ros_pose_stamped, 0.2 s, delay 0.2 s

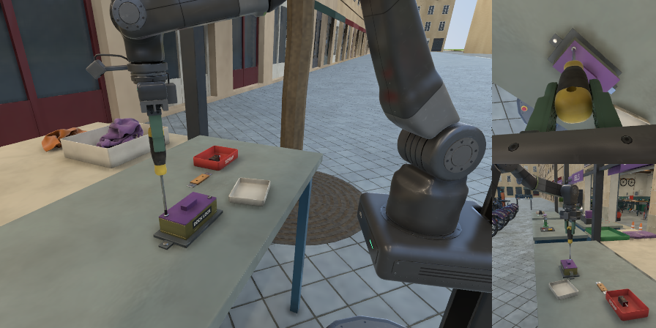R 634 128 224, -1 -1 -100, 50 -86 0, 31. Base. Camera 364 643 404, 16 -91 -38, -99 -17 0
pose: {position: {x: 0.6339, y: 0.1280, z: 0.2236}, orientation: {x: 0.965, y: 0.261, z: -0.008, w: 0.004}}
gripper: {position: 0.0314}
base: {forward: 0.0000, left: 0.0000, turn_left: 0.000}

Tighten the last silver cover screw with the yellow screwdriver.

pose: {position: {x: 0.6345, y: 0.1271, z: 0.2293}, orientation: {x: 0.914, y: 0.405, z: -0.009, w: 0.004}}
gripper: {position: 0.0000}
base: {forward: 0.0000, left: -0.0001, turn_left: 0.000}
